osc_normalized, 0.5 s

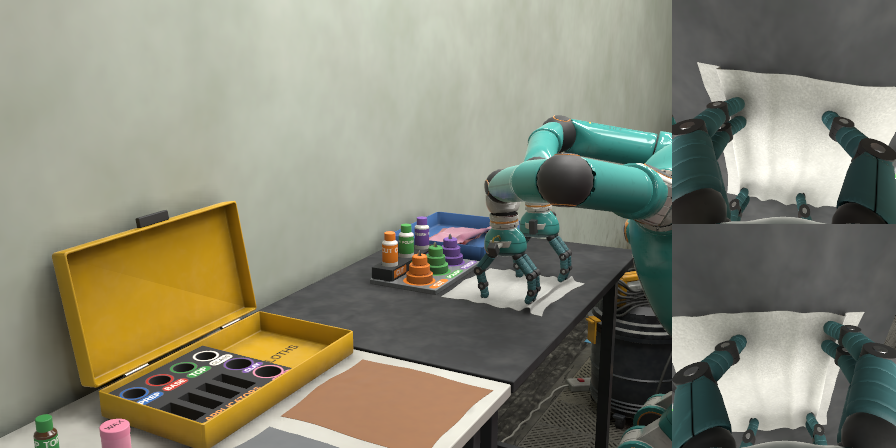R 328 153 20, -7 0 -100, -100 0 7, 85, tips 0 -51 146, 12 51 147, -12 51 147. L 340 326 20, -7 0 -100, 100 0 -7, 86, tips 0 52 145, 12 -51 147, -12 -51 146. Base. Camera -273 1893 597, 54 -81 -24, -83 -55 -3

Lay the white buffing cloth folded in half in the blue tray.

[-0.007, 0.000, -0.004, 0.000, 0.000, 0.000, -0.08, 0.000, 0.079, -0.001, 0.000, -0.059, 0.000, 0.000, -0.059, 0.000, -0.011, 0.005, -0.006, 0.000, 0.000, 0.000, -0.09, 0.000, -0.080, -0.003, 0.000, 0.057, 0.000, 0.000, 0.055, 0.000, 0.000, 0.000, 0.000]
